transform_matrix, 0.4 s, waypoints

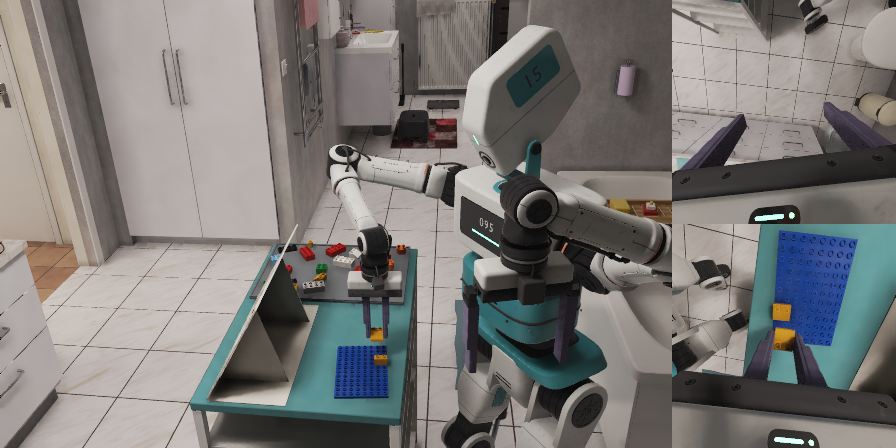R 358 -144 72, -1 -1 -100, 85 -52 0, 30. L 420 421 399, 0 0 -100, -94 34 0, 128. Base. Camera 972 1015 1016, -37 -82 -44, -90 43 -6
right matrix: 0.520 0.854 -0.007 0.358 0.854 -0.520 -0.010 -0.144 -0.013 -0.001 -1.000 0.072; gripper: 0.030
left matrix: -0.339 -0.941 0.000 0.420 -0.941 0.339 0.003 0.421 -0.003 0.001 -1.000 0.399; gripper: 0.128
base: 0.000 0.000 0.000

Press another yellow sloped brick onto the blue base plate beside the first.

right matrix: 0.479 0.878 -0.005 0.380 0.878 -0.479 -0.002 -0.089 -0.004 -0.004 -1.000 0.065; gripper: 0.021
left matrix: -0.339 -0.941 0.000 0.420 -0.941 0.339 0.002 0.421 -0.002 0.001 -1.000 0.399
